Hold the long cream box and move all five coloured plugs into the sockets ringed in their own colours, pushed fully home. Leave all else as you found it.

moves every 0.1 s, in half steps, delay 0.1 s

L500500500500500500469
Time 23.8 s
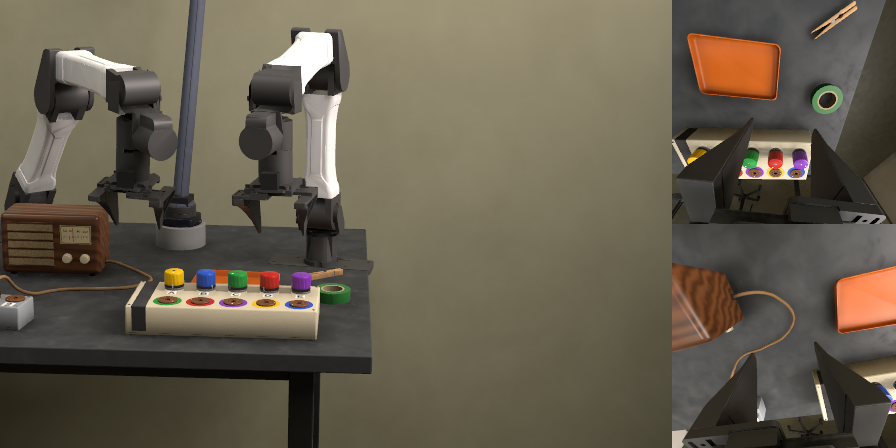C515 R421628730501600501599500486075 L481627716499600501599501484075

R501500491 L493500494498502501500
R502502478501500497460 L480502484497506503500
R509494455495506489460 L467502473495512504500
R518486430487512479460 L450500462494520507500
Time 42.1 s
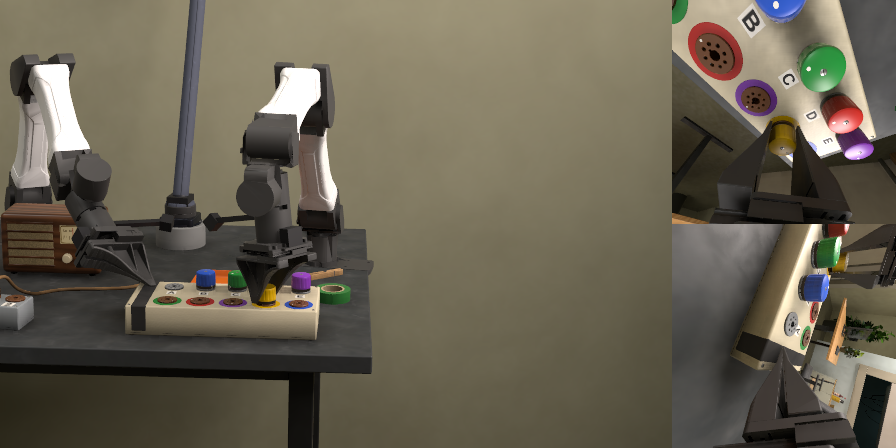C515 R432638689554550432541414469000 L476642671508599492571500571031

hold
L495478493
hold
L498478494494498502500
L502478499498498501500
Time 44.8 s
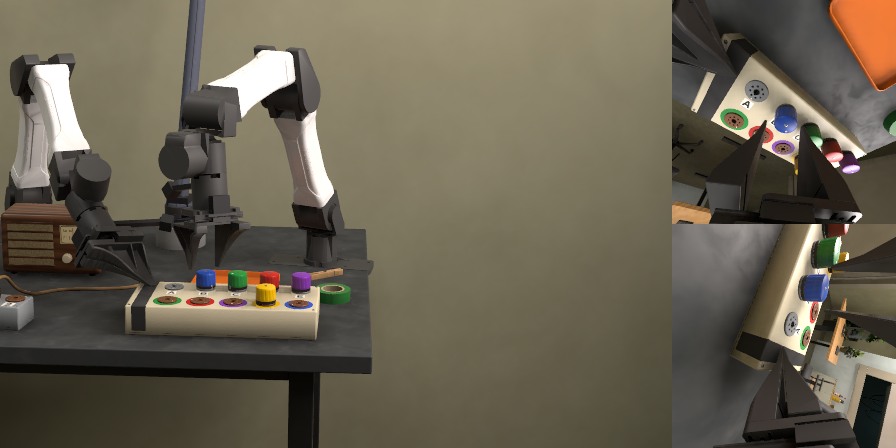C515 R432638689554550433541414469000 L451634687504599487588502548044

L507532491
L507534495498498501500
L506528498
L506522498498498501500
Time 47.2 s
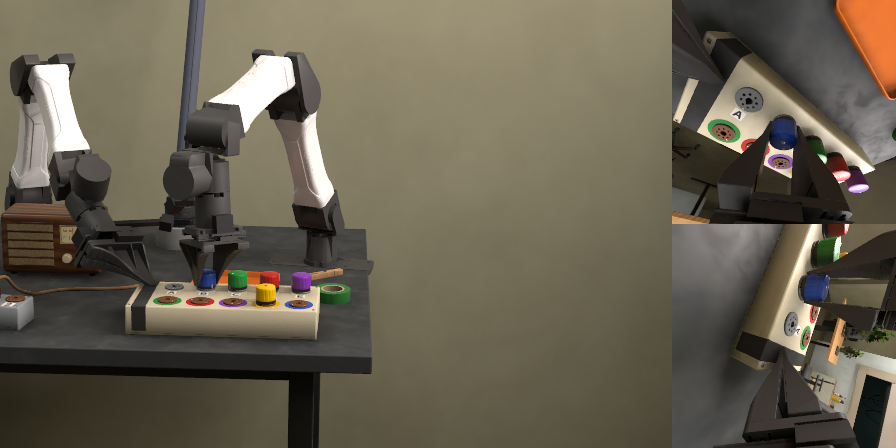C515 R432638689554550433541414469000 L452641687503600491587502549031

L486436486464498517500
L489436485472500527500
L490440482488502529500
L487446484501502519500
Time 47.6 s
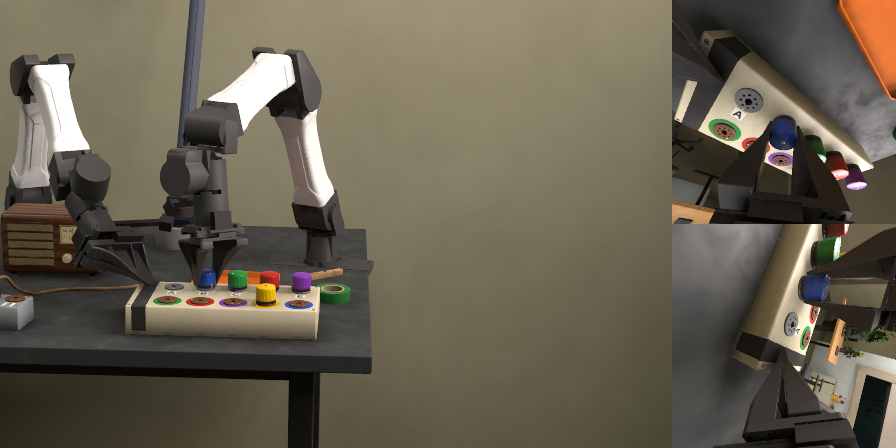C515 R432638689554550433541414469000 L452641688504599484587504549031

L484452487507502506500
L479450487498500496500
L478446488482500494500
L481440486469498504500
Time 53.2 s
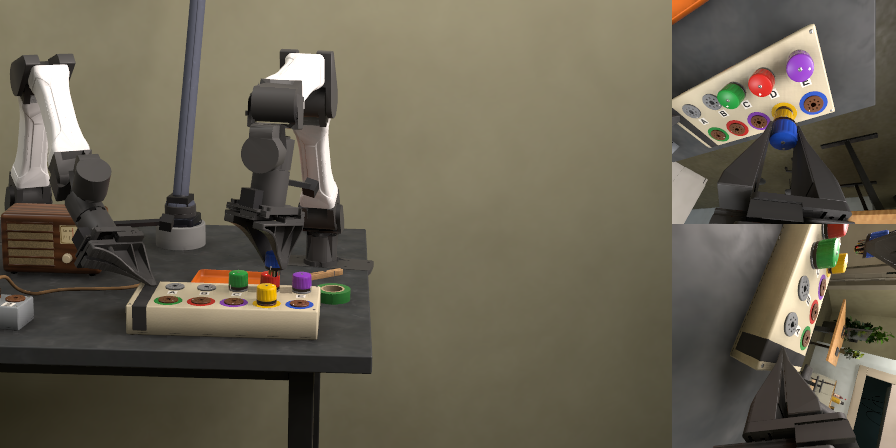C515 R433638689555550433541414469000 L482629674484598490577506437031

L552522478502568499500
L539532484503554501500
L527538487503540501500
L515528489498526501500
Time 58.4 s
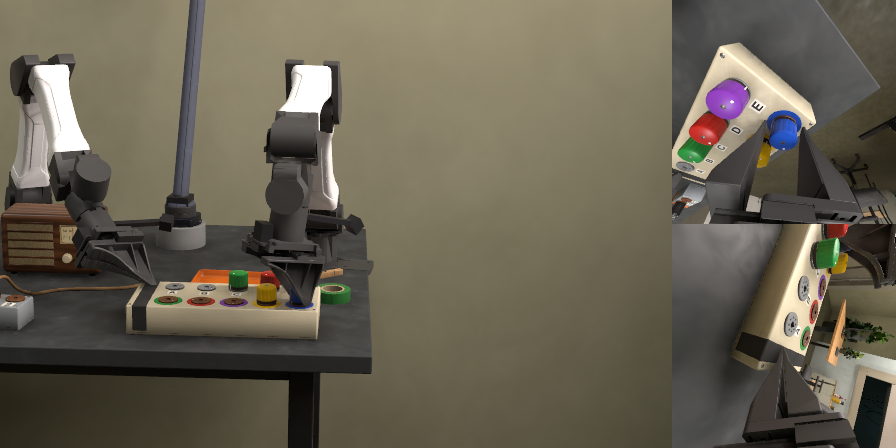C515 R433638689555550433541414470000 L491642670483598494549503413045

R500496506501498502500 L487436510497510503500
R503472507498498501500 L478434514495518504500
R506454504496496502500 L462442518494532507500
R513440501490494502500 L439450525490550508500
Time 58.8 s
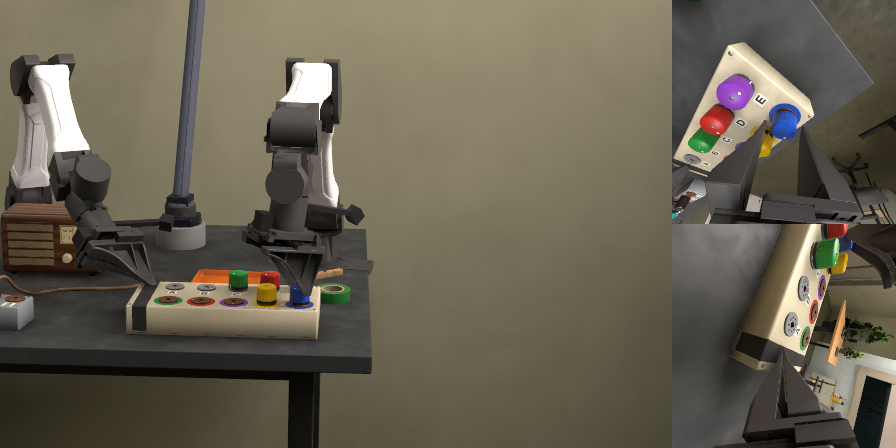C515 R433637689555549433541414470000 L490637670483598495547503412045

R526436496482492503500 L423462534488564512500
R543444489471486503500 L413472547488574514500
R556458490464482506500 L414484560492578512500
R562468494460480508500 L417492556492578512500
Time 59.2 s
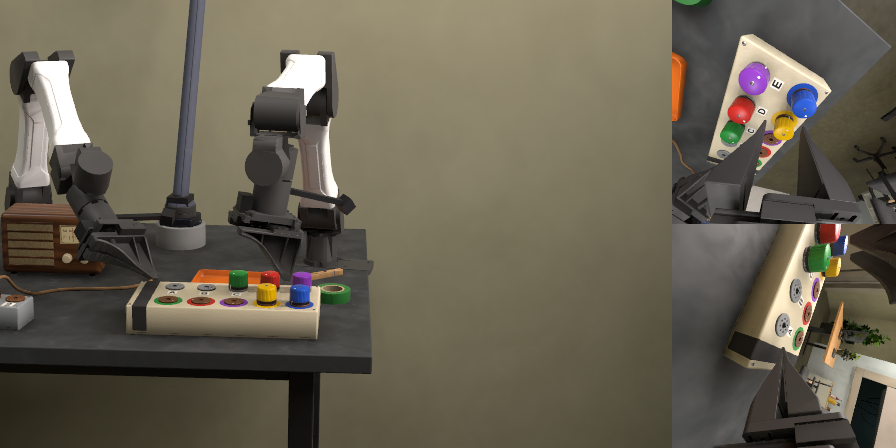C515 R435633689556548433543414474000 L482632675479598496526502403045

R564478493460480508500 L420496553492576512500
R563488491462480507500 L425498549491570510500
R555502492469484509500 L436496540491558510500
R543512495475486508500 L451494529492544508500
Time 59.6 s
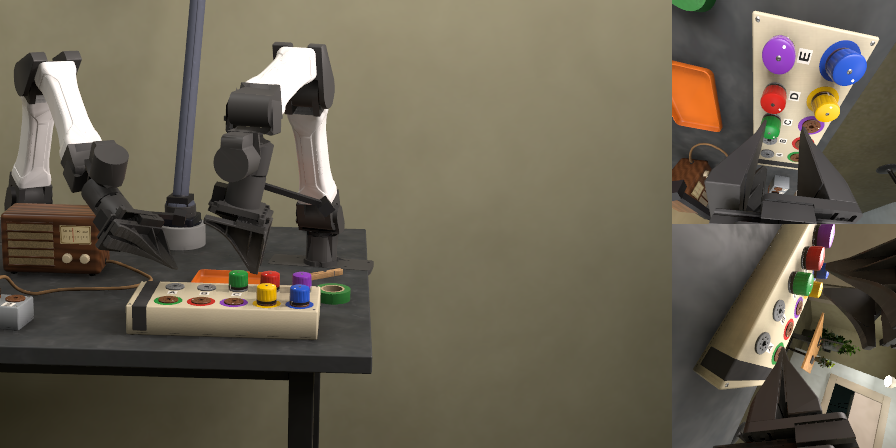C515 R443630690562539432547412492000 L471633684476597505491503400045

R531520496 L468492516
R516526498490494506500
R508526499 L489492500493510505500
hold
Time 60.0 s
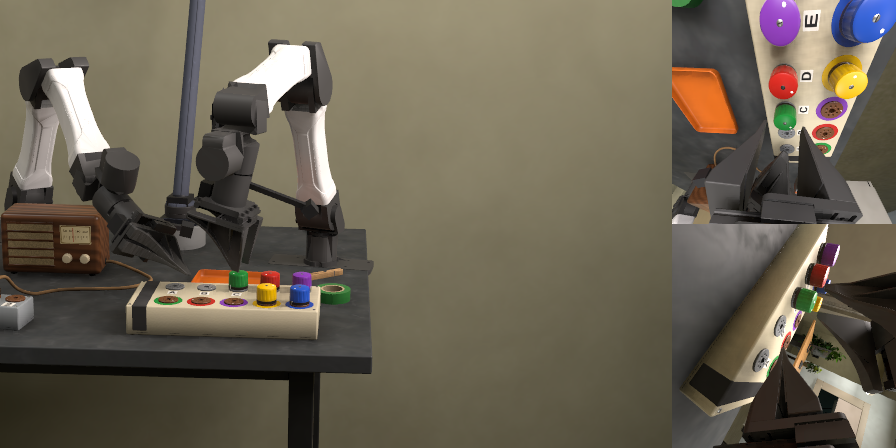C515 R447632690564536432550414502000 L465633688475597508475502403045

hold
hold
hold
R504522500 L492506497497502503500
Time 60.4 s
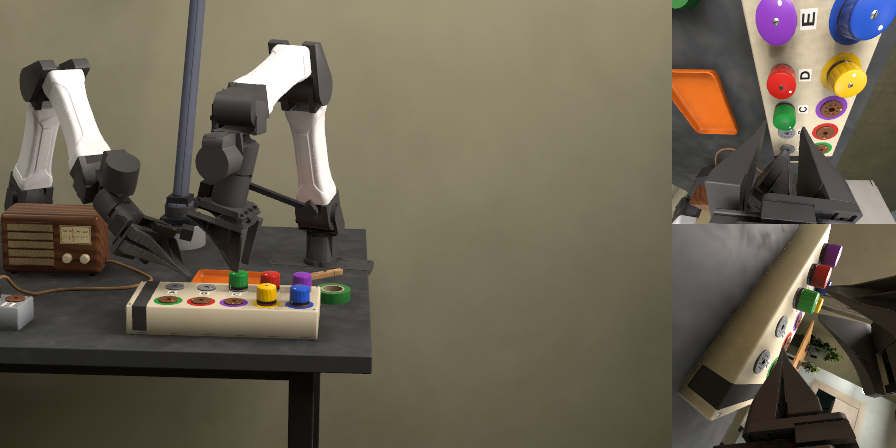C515 R448632690564535432551414503000 L465634687475597508474501404045

R505526502 L491522493500502500500
R507534506496500502500 L491534493
R508540508 L490544496
R506544510 L492552501
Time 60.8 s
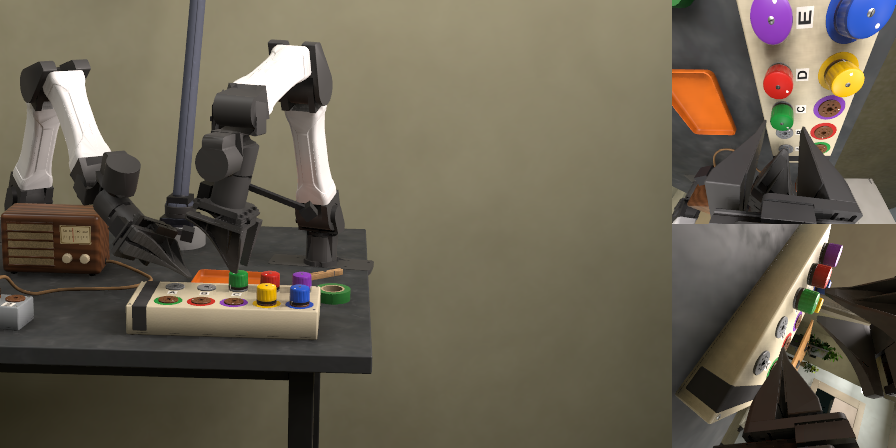C515 R448633690565534432550414504000 L465634687475597507474500404045

R503546512500498504500 L493556505504502500500
R496546510505500507500 L493548505504502500500
R489546511508500508500 L494540502504502500500
R489544511509500507500
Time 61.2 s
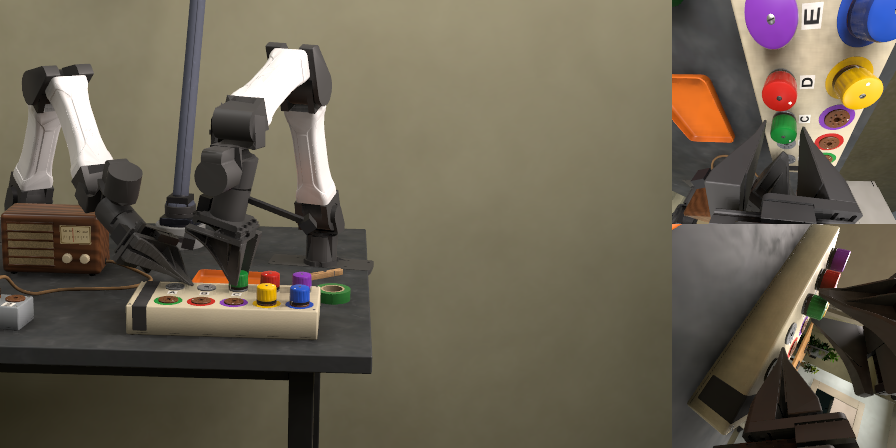C515 R448636691565535432550414504000 L465640688475597508473501404045

hold
hold
hold
L495518504504502498476
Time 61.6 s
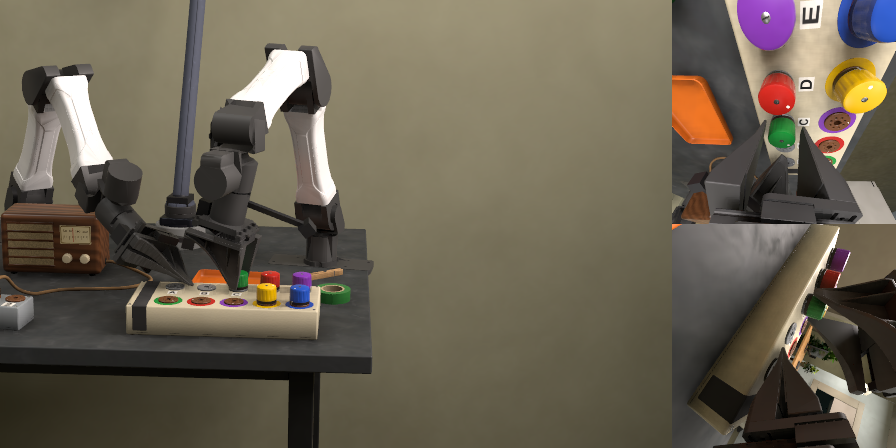C515 R448636691565535432550414504000 L465641687475597508473501404045

hold
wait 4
R482572520517500515500 L496502495504500500500
R474600530524500522500 L498486490503500503500
R464630543532500530500 L497466482494500511500
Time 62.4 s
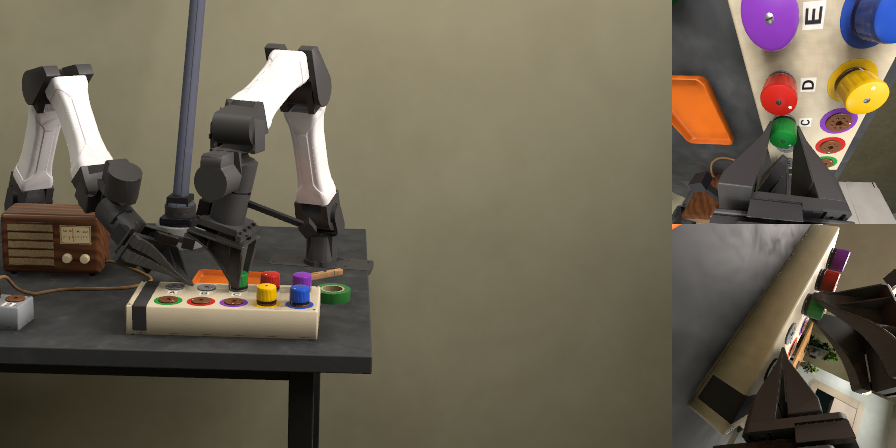C515 R448636691565534432550414504000 L465641688476597509473502404031

R455654553540500538500 L497450477482500520500
R451660555540500540500 L491444478473502518500
L490440480465500510500
L486446482471500497500
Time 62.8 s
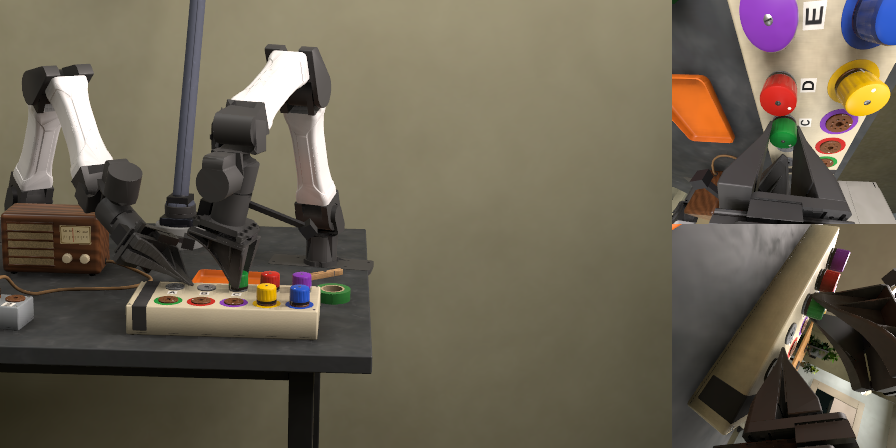C515 R448637691565535432550414504000 L465641687473596510474502403031

L485452485482500488500
L490456482496498491500
L494458481503500503500
L496454480498500516500
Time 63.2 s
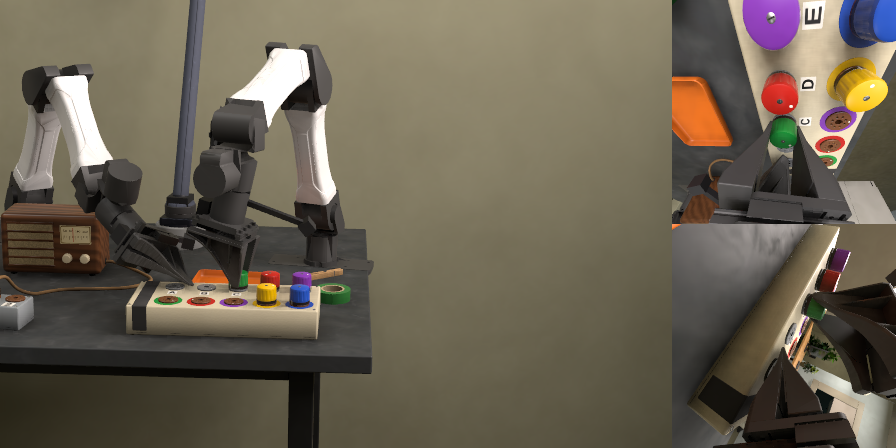C515 R448637691565535432551414504000 L465641688477597506473500404031

L496450480485502526500
L492444482472502520500
L489442483463500511500
L489446483469500498500
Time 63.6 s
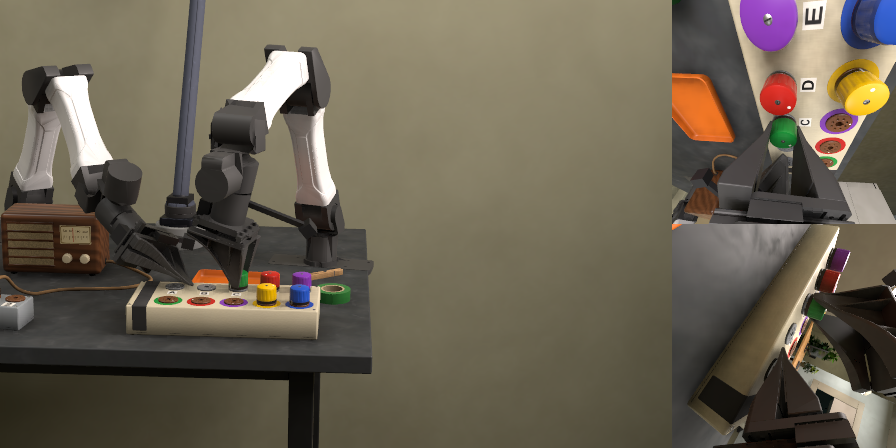C515 R448637691565535432551414504000 L465640687473596510474503403031

L488452481482500488500
L493456479497500493500
L495458478505500502500
L497454477498500516500
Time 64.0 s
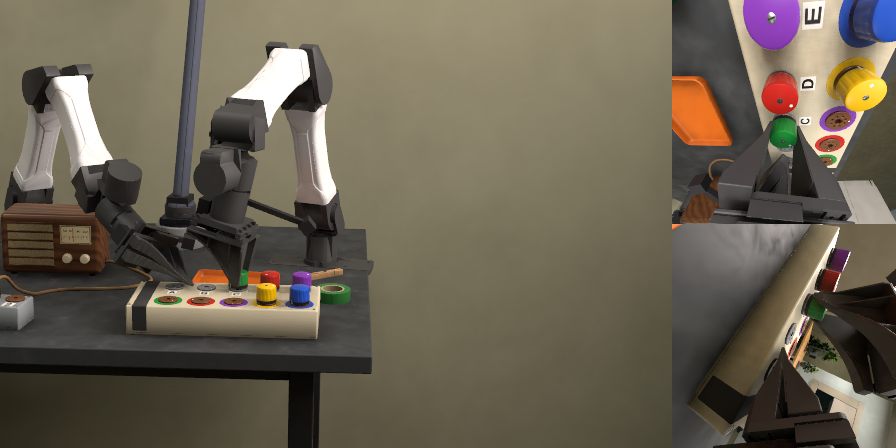C515 R448637691565535432550414504000 L465640688477597506473500404031

L495448478484502524500
L492444480470502521500
L488442481461502510500
L487446484469500498500
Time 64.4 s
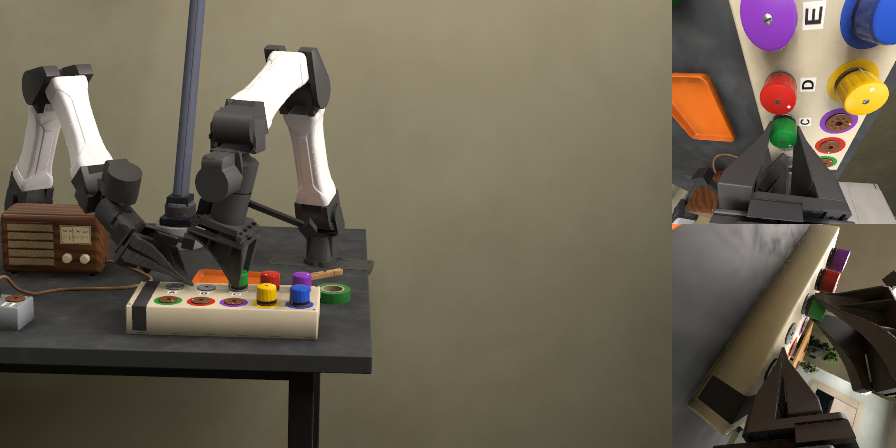C515 R448637691565535432551414504000 L465640687473596510474503403031

L488452481482500488500
L492456482497500493500
L494460481505500502500
L496456480498500516500
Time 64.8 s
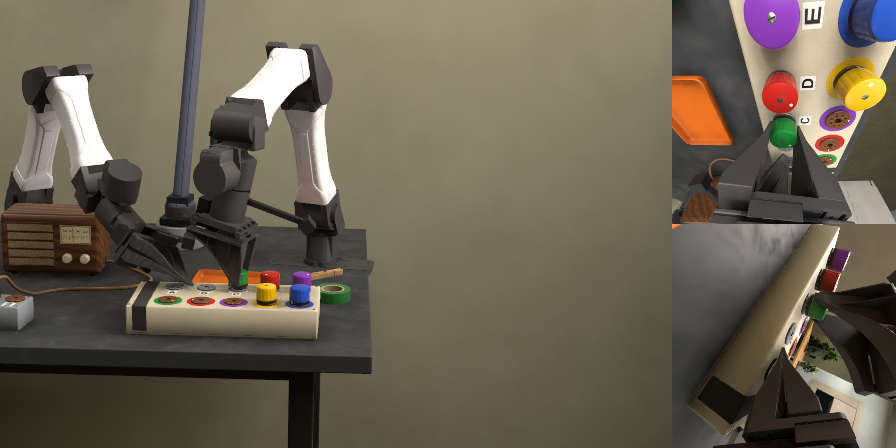C515 R448637691565535432550414504000 L465640688477597506473500404031

L496450480484502524500
L492446480470502521500
L488442481462502512500
L484448483469500498500
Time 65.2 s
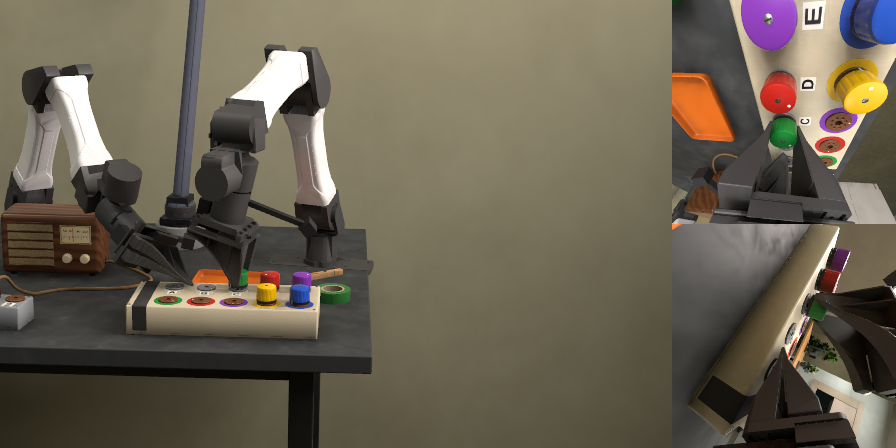C515 R448637691565535432551414504000 L465640687474596510474503403031

L484454483482500488500
L488458481497500493500
L492460482505500502500
L493456479498500516500
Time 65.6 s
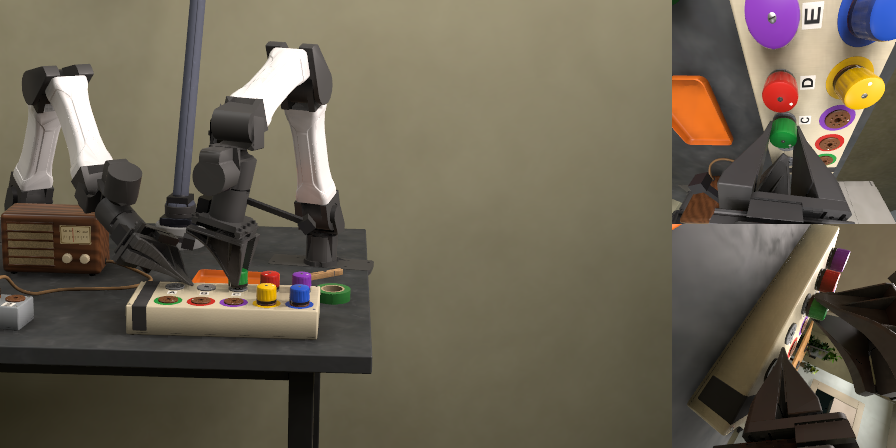C515 R448637691565535432550414504000 L464640688477597506473500404031

L493452479486502528500
L492450480
hold
L490452480479504517500
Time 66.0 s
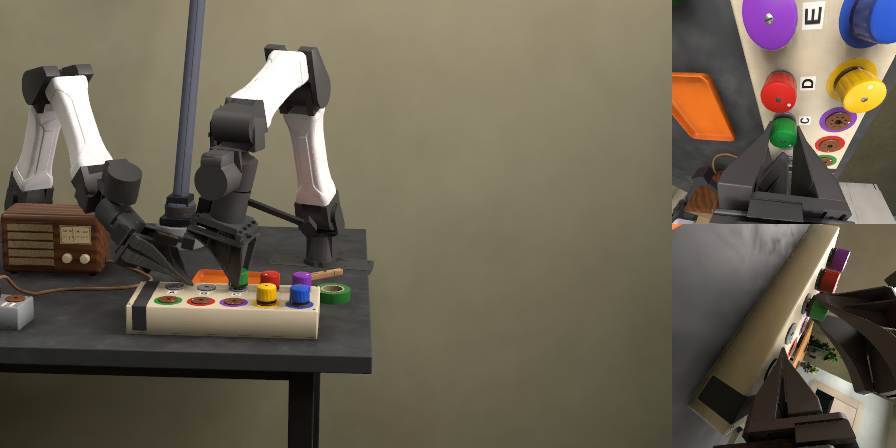C515 R448637691565535432550414504000 L465640687473596510474503403031

hold
hold
L487446479471502508500
L485442480464500502500
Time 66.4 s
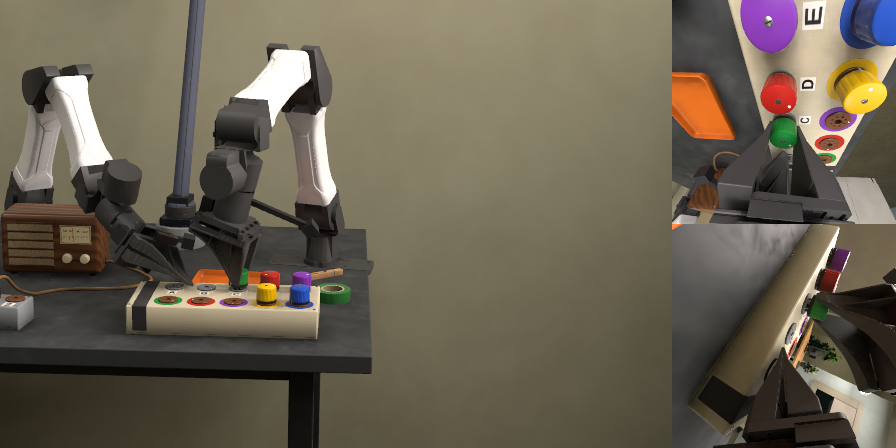C515 R448637691565535432550414504000 L465640687471595510474502403031

L483446481471500493500
L487450479483498485500
L490454480496500491500
L493458479505500502500
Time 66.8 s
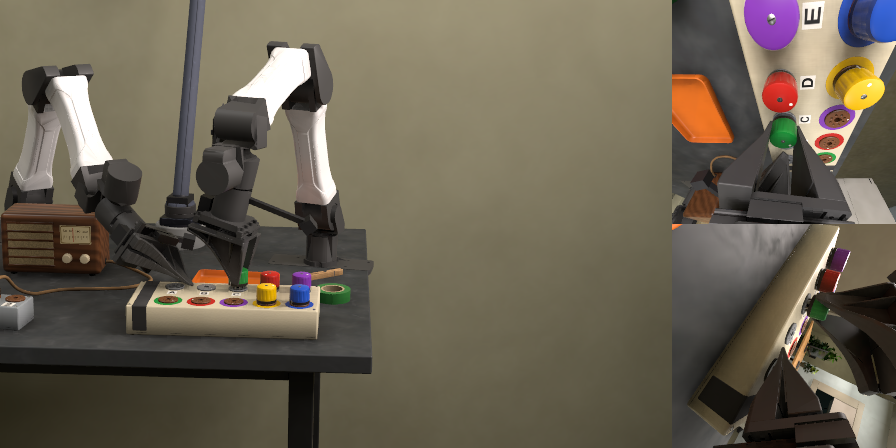C515 R448637691565535432550414504000 L464639688475597506474499404031

L496470480508500508500
hold
hold
L504514514
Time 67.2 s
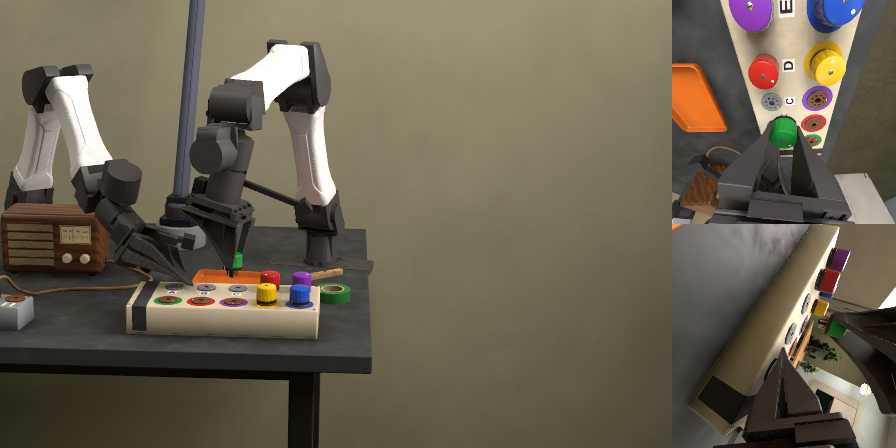C515 R448637691565535432550414504000 L463632683474596504474497403031

L498506505
L493502494500498500500
L489500483496494500500
L483500479494484500500
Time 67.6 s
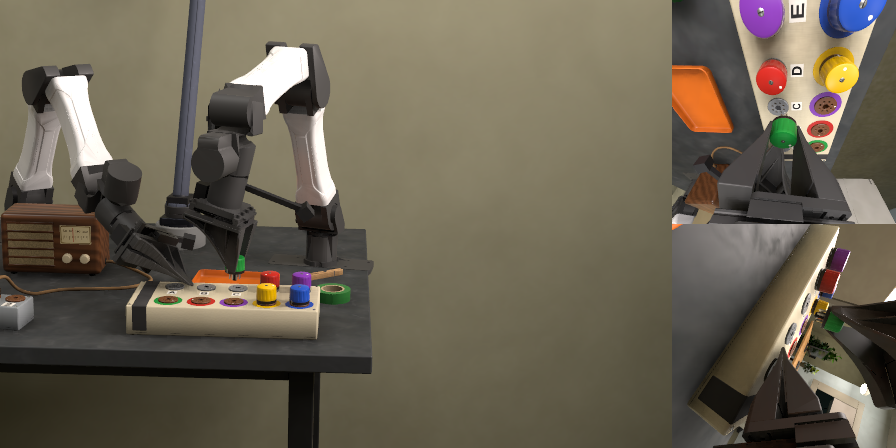C515 R448637691565535432550414504000 L464634685475596508474501403031

L478500474496472500500
L471502473496456500500
L464502472499440498500
L461504473501426497500
